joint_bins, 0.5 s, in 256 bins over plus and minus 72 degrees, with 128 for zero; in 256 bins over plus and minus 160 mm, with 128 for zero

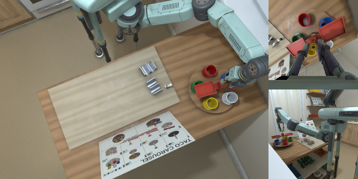R joints -55 114 76 70 71 110 -150, 765 155 218, -1 -1 -100, 78 63 -1, 28. Torso joints 619. Base. Camera 646 -304 1120, -13 11 -99, 62 78 0

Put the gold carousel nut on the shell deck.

127 127 128 130 128 127 127 39 128 128 128 128
